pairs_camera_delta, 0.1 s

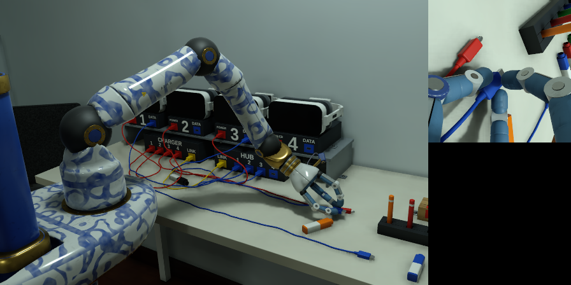R 333 172 1199, 73 65 -22, -21 -11 -97, 13, tips 0 -16 146, 9 5 143, -15 8 147. Base. Camera 612, -6 -94 -33

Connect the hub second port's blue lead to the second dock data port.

position x=-13 y=-40 z=-5 rotation rx=-0.2 ry=-3.2 rz=-1.2 grip=-13 thumb thumb_x=+0 thumb_y=+5 thumb_z=-2 index index_x=-1 index_y=-1 index_z=-1 middle middle_x=+6 middle_y=-7 middle_z=-4 | base forward=+0 left=+0 turn_left=+0.0
